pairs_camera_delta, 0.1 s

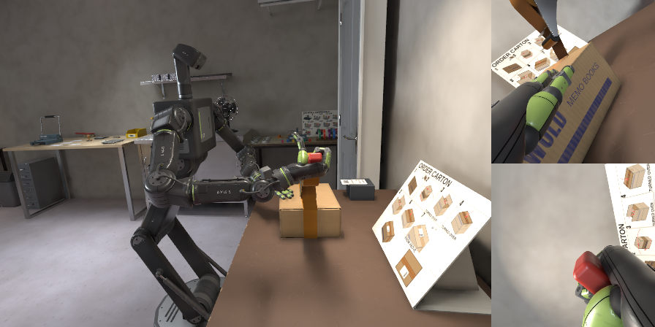R 220 -65 813, 44 -88 21, 86 35 -37, 60, tips 16 -36 106, 22 39 64, 7 39 64, -11 32 61, -22 28 59. L 119 185 1230, 33 93 -15, -50 31 81, 30, tips 56 -104 74, 27 -144 96, 4 -154 101, -18 -146 96, -40 -125 83. Base. Camera 528, -7 -97 -23

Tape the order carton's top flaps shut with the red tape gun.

R: position x=+1 y=-7 z=-3 rotation rx=+0.2 ry=+0.1 rz=+0.2 grip=+3 index index_x=+2 index_y=+2 index_z=-6 middle middle_x=+1 middle_y=+2 middle_z=-6 ring ring_x=-2 ring_y=+2 ring_z=-6 little little_x=+1 little_y=+1 little_z=-2 | L: position x=+0 y=+14 z=+7 rotation rx=+3.2 ry=-0.9 rz=+2.4 grip=-15 thumb thumb_x=+0 thumb_y=+1 thumb_z=+0 index index_x=+1 index_y=+11 index_z=+10 middle middle_x=+1 middle_y=+12 middle_z=+11 ring ring_x=-1 ring_y=-2 ring_z=-5 little little_x=+0 little_y=+0 little_z=+0 | base forward=+0 left=+0 turn_left=+0.0
